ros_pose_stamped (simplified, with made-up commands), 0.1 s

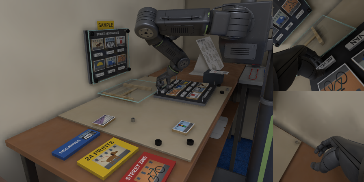R 543 -301 202, 0 0 -100, 98 -18 0, 24, tips 13 21 104, 20 57 105, 6 58 105, -8 34 55, -18 33 50. L 401 69 42, 0 0 -100, -100 -5 0, 12, tips 13 -27 104, 20 -51 106, 5 -51 105, -8 -35 47, -18 -35 43. Base. Camera -37 1021 394, 51 -79 -32, -84 -54 -2
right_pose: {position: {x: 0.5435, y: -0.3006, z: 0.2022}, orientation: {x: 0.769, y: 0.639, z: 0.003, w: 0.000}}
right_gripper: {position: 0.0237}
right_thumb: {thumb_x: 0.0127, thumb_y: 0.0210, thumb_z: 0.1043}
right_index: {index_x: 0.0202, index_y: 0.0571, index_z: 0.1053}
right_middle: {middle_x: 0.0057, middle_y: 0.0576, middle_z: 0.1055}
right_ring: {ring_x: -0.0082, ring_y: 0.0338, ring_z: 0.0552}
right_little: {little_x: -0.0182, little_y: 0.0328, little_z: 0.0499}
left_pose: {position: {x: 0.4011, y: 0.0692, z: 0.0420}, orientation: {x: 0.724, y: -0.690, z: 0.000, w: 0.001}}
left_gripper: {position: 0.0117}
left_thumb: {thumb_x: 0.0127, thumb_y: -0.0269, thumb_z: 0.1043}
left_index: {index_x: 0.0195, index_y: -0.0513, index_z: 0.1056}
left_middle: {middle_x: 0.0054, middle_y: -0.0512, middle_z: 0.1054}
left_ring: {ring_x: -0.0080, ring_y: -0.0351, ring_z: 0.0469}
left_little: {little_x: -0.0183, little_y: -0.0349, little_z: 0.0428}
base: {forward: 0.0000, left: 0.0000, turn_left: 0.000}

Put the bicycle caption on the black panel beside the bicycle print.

right_pose: {position: {x: 0.5435, y: -0.3007, z: 0.2021}, orientation: {x: 0.770, y: 0.639, z: 0.003, w: 0.001}}
right_gripper: {position: 0.0239}
right_thumb: {thumb_x: 0.0128, thumb_y: 0.0207, thumb_z: 0.1044}
right_index: {index_x: 0.0202, index_y: 0.0563, index_z: 0.1053}
right_ring: {ring_x: -0.0082, ring_y: 0.0338, ring_z: 0.0553}
right_little: {little_x: -0.0181, little_y: 0.0329, little_z: 0.0500}
left_pose: {position: {x: 0.4010, y: 0.0692, z: 0.0391}, orientation: {x: 0.724, y: -0.690, z: 0.000, w: 0.002}}
left_gripper: {position: 0.0000}
left_thumb: {thumb_x: 0.0137, thumb_y: -0.0379, thumb_z: 0.1012}
left_index: {index_x: 0.0186, index_y: -0.0460, index_z: 0.1042}
left_middle: {middle_x: 0.0051, middle_y: -0.0459, middle_z: 0.1033}
left_ring: {ring_x: -0.0081, ring_y: -0.0343, ring_z: 0.0474}
left_little: {little_x: -0.0181, little_y: -0.0350, little_z: 0.0428}
base: {forward: 0.0000, left: 0.0001, turn_left: 0.000}
